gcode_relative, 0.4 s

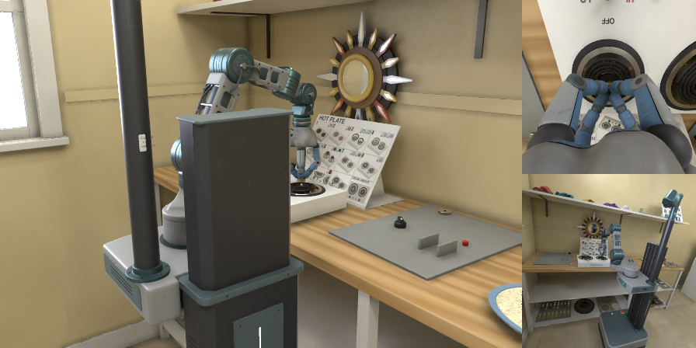R 228 -491 119, 0 0 -100, 71 -70 -1, 9, tips 0 -15 154, 14 0 154, 0 14 154, -14 0 154. Base. Camera -911 479 505, 79 -56 -25, -58 -81 -2

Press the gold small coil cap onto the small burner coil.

G91 G1 X-0.3 Y-0.4 Z-1.6 A-0.1 B-0.2 C0.5 S0.0
